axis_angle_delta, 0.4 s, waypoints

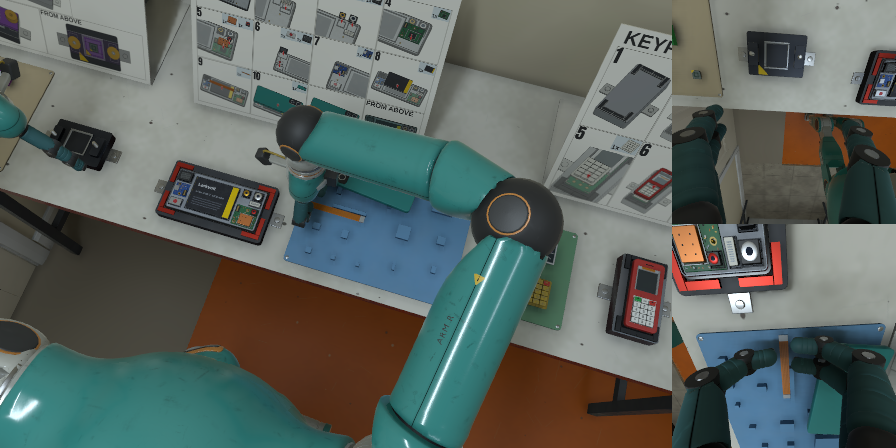R 466 -22 875, -1 0 -100, 100 -2 -1, 13, tips 0 -16 130, 12 15 131, -12 15 131. L 380 393 990, 1 -1 -100, 0 -100 1, 126, tips 0 75 145, 12 -74 147, -12 -74 147. Base. Camera 134 -175 1794, 31 10 -94, 29 -96 -1

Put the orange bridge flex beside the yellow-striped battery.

right position: -0.2 -0.1 -2.1; rotation: 0.62 -0.67 -0.41 1.2; gripper: 1.3; thumb: 0.0 0.0 0.0; index: 0.0 0.0 0.0; middle: 0.0 0.0 0.0
left position: 0.0 0.0 0.0
base: 0.0 0.0 0.0
